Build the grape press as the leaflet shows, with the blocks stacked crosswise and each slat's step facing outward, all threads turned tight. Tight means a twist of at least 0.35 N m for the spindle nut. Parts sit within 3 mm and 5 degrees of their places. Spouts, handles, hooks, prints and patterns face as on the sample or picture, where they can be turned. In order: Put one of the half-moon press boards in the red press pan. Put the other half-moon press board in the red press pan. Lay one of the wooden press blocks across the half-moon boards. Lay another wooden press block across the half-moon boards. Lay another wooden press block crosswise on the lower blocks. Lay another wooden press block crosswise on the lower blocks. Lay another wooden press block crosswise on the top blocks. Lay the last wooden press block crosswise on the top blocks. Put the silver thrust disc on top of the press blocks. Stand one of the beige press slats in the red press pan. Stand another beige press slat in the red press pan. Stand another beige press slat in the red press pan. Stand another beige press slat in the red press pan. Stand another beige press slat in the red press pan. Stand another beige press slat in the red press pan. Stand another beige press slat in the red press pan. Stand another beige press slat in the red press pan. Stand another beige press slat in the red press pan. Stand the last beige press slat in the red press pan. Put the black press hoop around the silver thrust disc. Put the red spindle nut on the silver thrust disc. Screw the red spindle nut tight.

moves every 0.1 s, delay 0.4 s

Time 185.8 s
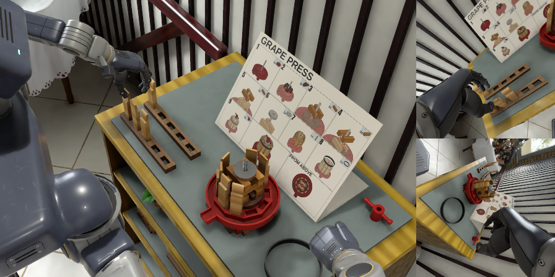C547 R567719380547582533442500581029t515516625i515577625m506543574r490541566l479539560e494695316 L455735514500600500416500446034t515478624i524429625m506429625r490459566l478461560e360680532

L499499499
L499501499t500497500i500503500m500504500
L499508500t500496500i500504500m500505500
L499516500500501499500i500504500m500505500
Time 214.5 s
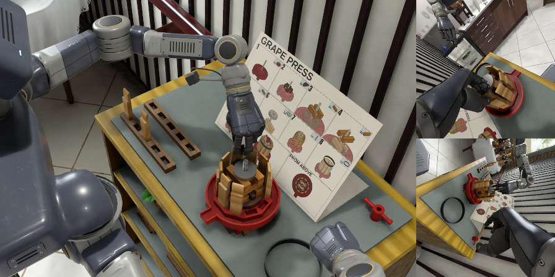C547 R567719380547582533442500581029t515516625i515577625m506543574r490541566l479539560e493695316 L523733462500600495471504596002t513464624i524448625m503447625r490457556l478458551e447693517

L498495500
hold
Li496513493
hold
hold
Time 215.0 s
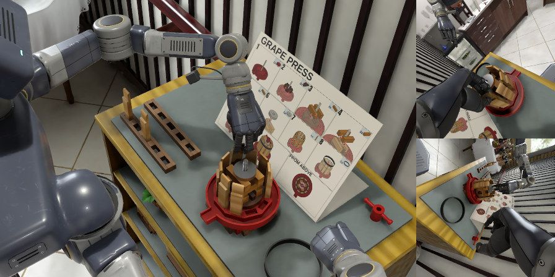C547 R567719380547582533442500581029t515516625i515577625m506543574r490541566l479539560e493695316 L523732462500600496471504596002t513464624i524448625m503447625r490457556l478458551e447692517

L497499501499498496500
L496498502498496493500
hold
L498499501499499498500
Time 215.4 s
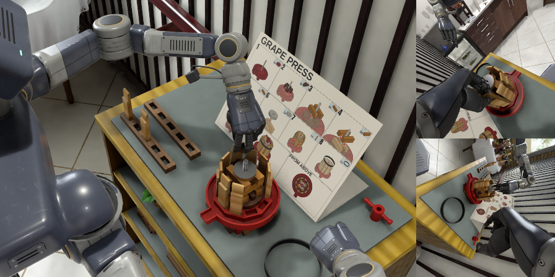C547 R567719380547582533442500581029t515516625i515577625m506543574r490541566l479539560e493695316 L523731462500600496471504596002t513464624i524448624m503447625r490457556l478458551e447692517

Lt503471487m501515491
hold
Lm500514492
L498499500m497509495
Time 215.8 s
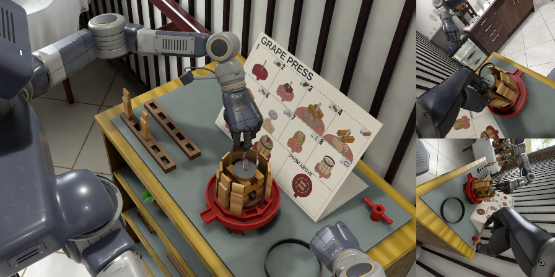C547 R567719380547582533442500581029t515516625i515577625m506543574r490541566l479539560e493695316 L522731462506600494468508594002t513464624i524448624m503447625r490457556l478458551e444694520

L497499500500499500500m497510494
L497499500501497499500t503472487m499514492
L498499500501496498500
hold
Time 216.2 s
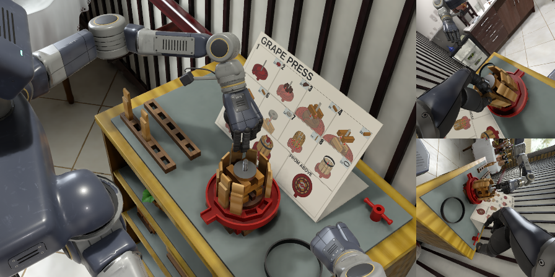C547 R567719380547582533442500581029t515516625i515577625m506543574r490541566l479539560e493695316 L523731462507600493468508594002t513464624i524448624m506446626r490457556l478458551e444694520

Lt504472487m496513493
hold
hold
L499500501t505472488m499516491
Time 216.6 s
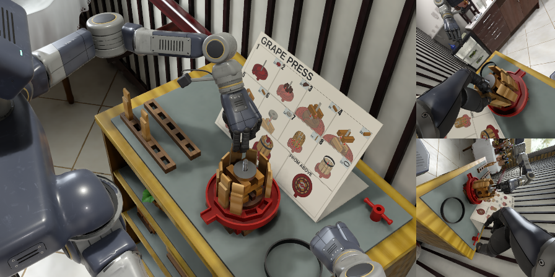C547 R567719380547582533442500581029t515516625i515577625m506543574r490541566l479539560e493695316 L522731462508600495464508593001t513463624i524449624m509445625r490457556l478458551e442694521

L500500501
L500501501
Lt504472487m496512494
L498502500
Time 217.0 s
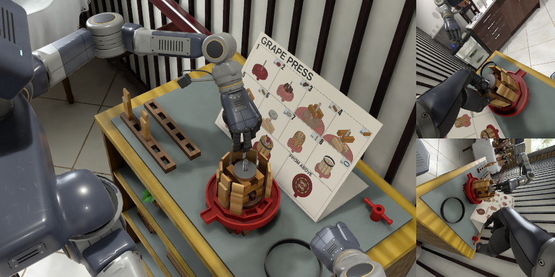C547 R567719380547582533442500581029t515516625i515577625m506543574r490541566l479539560e493695316 L523731462508600495464508593002t513463624i524448624m505445625r490457556l478458551e442694521

L498503500
L498504501t505472487m497514492
L499503501
hold
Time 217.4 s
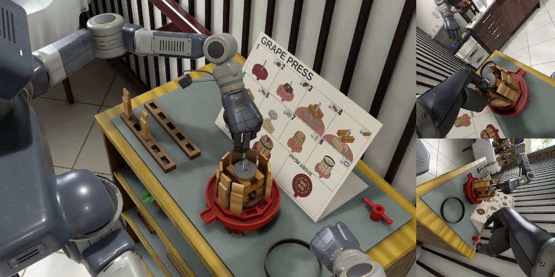C547 R567719380547582533442500581029t515516625i515577625m506543574r490541566l479539560e493695316 L523732462508600495464508593002t514463624i524448624m508445625r490457556l478458551e442694521

L499502500501500500500
hold
hold
L498499501
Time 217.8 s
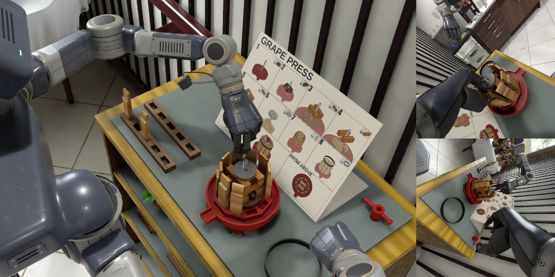C547 R567719380547582533442500581029t515516625i515577625m506543574r490541566l479539560e493695316 L523733463508599494464508593002t514463624i524448624m507445625r490457556l478458551e442695521

L498495501
L499493500
L498493500e501494500
L498496500t506472487i496513494m498515492e501494500
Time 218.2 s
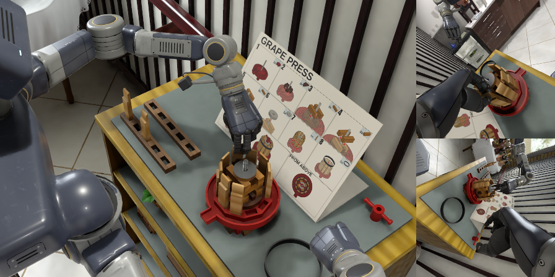C547 R567719380547582533442500581029t515516625i515577625m506543574r490541566l479539560e493695316 L523733462508600495464507593002t514463624i524448624m507445625r490457556l478458551e443695521

hold
hold
Lm496513493
L498498501
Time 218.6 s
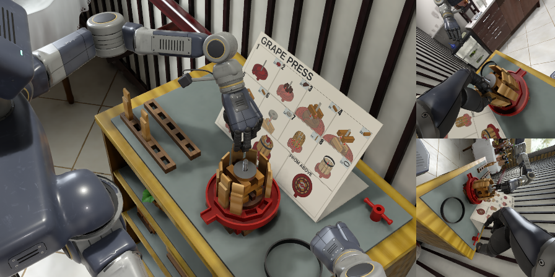C547 R567719380547582533442500581029t515516625i515577625m506543574r490541566l479539560e493695316 L523731463508600495464507593002t515463624i524448624m508446625r490457556l478458551e443693521

L498493504
L497488510m498515491
L494489522500503501500
L491494534501505502500
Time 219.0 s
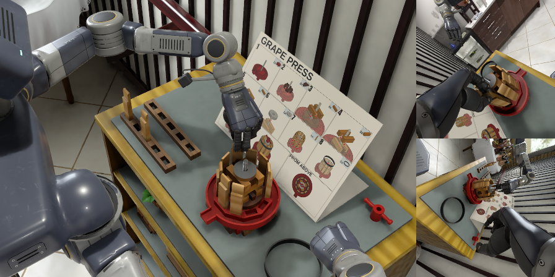C547 R567719380547582533442500581029t515516625i515577625m506543574r490541566l479539560e493695316 L523730463508600495464507593002t516463624i524447625m507446625r490457556l478458551e443692521

L488500542501507502500
L486506545501509503500e493499505
L485513543501509503500e495500504
L486518537502509503500e497504501
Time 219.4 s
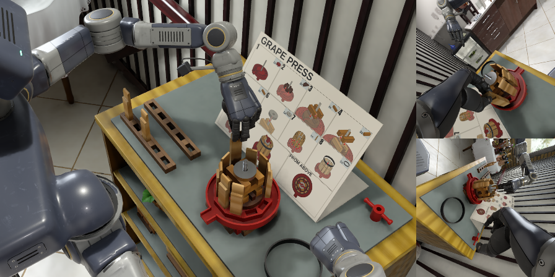C547 R567719380547582533442500581029t515516625i515577625m506543574r490541566l479539560e493695316 L521727472507600496468506594002t516463624i524447625m507446625r490457556l478458551e441691523

L489524527502507502500e501509499
L493526516502505502500e503509497
L496523508501503501500e503508497
L498516502501502500500
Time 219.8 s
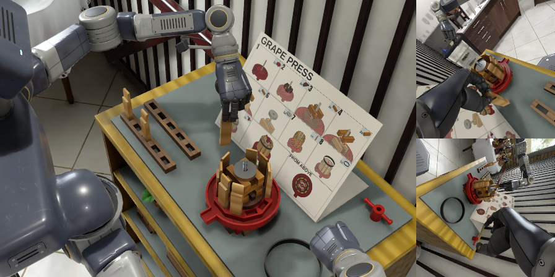C547 R567719380547582533442500581029t515516625i515577625m506543574r490541566l479539560e493695316 L517731488503600496479504598002t516463624i524447625m507446625r490457556l478458551e438692525

L498508500
hold
hold
hold
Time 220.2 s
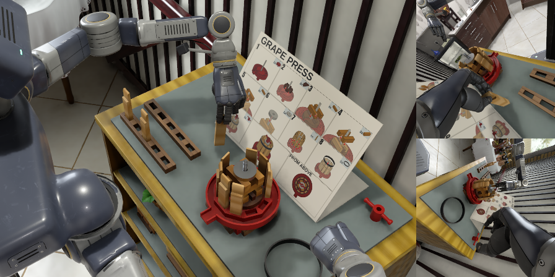C547 R567719380547582533442500581029t515516625i515577625m506543574r490541566l479539560e493695316 L514742495501600498486502599002t516463624i524447625m507446625r490457556l478458551e438696525

L498505500498503498500
L498509500497505496500
L498510500498504497500
L498507500
L498504500
